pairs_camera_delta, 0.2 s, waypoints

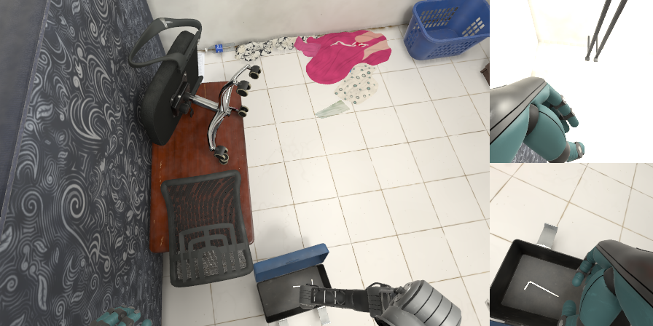R 309 632 1401, 11 -15 98, 7 99 14, 12, tips 18 28 106, 18 66 108, 7 44 74, -10 41 66. L -177 264 468, 47 -68 56, 36 73 58, 22, tips 15 -28 124, 21 -66 126, 4 -66 125, -12 -66 122. Base. Camera 1839, 1 -34 -94

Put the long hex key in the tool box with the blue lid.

done
